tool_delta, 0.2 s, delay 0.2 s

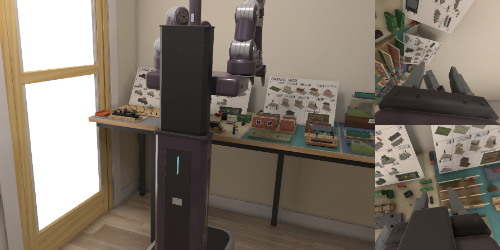R 411 251 1913, 25 76 59, 92 0 -39, 50. L 223 259 1923, 80 7 60, -17 -93 33, 60. Base. Camera 507, 1 26 97, 100 -3 0

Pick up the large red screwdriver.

R500501500500500500500 L499500500500500500500 B509532503
